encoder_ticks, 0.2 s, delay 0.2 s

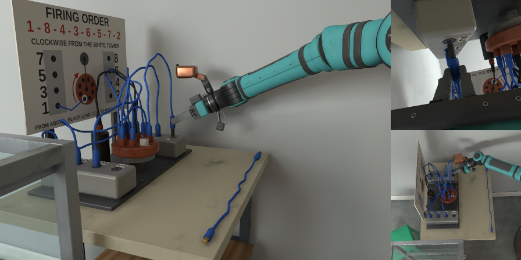R joints 56 21 89 72 47 -93, 696 -676 931, 89 -8 -45, 9 100 0, 15. Camera 571 387 1142, 5 -97 -22, -100 -5 0
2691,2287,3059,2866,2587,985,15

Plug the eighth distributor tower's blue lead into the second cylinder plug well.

2690,2291,3063,2874,2585,974,0
